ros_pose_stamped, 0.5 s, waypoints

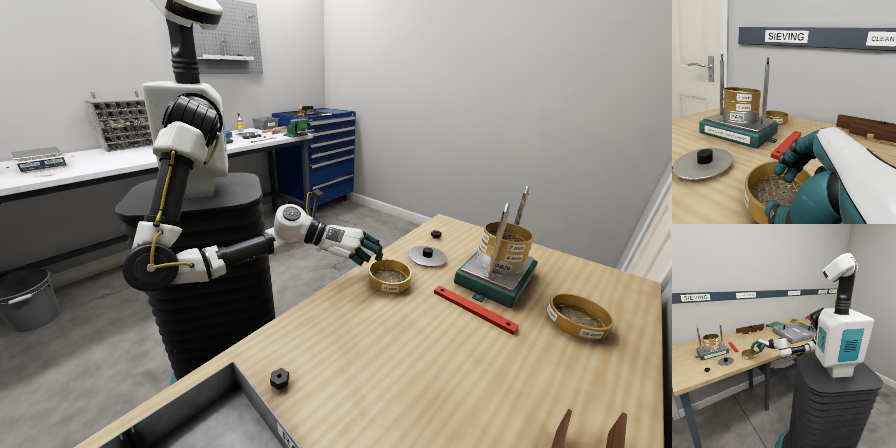R 412 -373 68, 69 4 -73, 49 -76 42, 27, tips 15 26 124, 23 68 125, 7 68 125, -10 40 66, -21 39 60. Base. Camera 140 -975 484, 25 86 -45, 96 -28 0
pose: {position: {x: 0.4119, y: -0.3730, z: 0.0681}, orientation: {x: 0.870, y: 0.326, z: 0.354, w: 0.108}}
gripper: {position: 0.0269}
thumb: {thumb_x: 0.0153, thumb_y: 0.0261, thumb_z: 0.1240}
index: {index_x: 0.0234, index_y: 0.0681, index_z: 0.1254}
middle: {middle_x: 0.0065, middle_y: 0.0679, middle_z: 0.1251}
ring: {ring_x: -0.0097, ring_y: 0.0402, ring_z: 0.0661}
little: {little_x: -0.0210, little_y: 0.0394, little_z: 0.0598}
base: {forward: 0.0000, left: 0.0000, turn_left: 0.000}

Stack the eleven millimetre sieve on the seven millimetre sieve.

pose: {position: {x: 0.4136, y: -0.3738, z: 0.0679}, orientation: {x: 0.870, y: 0.326, z: 0.354, w: 0.108}}
thumb: {thumb_x: 0.0152, thumb_y: 0.0262, thumb_z: 0.1240}
index: {index_x: 0.0241, index_y: 0.0687, index_z: 0.1252}
ring: {ring_x: -0.0097, ring_y: 0.0401, ring_z: 0.0660}
little: {little_x: -0.0208, little_y: 0.0395, little_z: 0.0599}
base: {forward: 0.0001, left: 0.0000, turn_left: 0.000}
